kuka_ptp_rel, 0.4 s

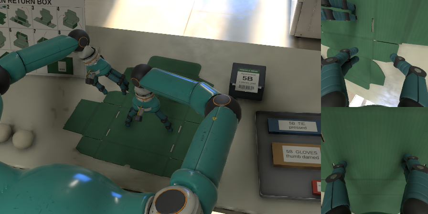R joints 107 36 -81 79 86 -80 -22, 548 -19 16, 1 0 -100, 1 100 0, 126, tips 0 -75 146, 12 73 147, -12 73 147. L joints 103 52 -77 64 110 -69 -64, 644 135 57, 1 -38 -93, 7 92 -38, 73, tips 0 45 145, 12 -45 146, -12 -45 146. Torso joints 379. Base. Camera -245 -333 1061, 63 21 -75, 25 -97 -6

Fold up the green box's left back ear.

R: PTP_REL {A1 1.92, A2 2.02, A3 1.68, A4 1.63, A5 1.60, A6 -2.56, A7 -0.23}
R: SET_index({index_x 0.0, index_y 1.4, index_z 0.4})
R: SET_middle({middle_x 0.0, middle_y 1.4, middle_z -0.6})
L: PTP_REL {A1 0.08, A2 -0.17, A3 -0.83, A4 -0.22, A5 -1.34, A6 -0.44, A7 0.37}
L: GRIP(46.5)
L: SET_thumb({thumb_x 0.0, thumb_y -15.1, thumb_z -13.7})
L: SET_index({index_x 0.0, index_y 11.5, index_z -11.7})
L: SET_middle({middle_x 0.0, middle_y 11.5, middle_z -11.7})
SET_base({forward 0.1, left 0.1, turn_left 0.04})
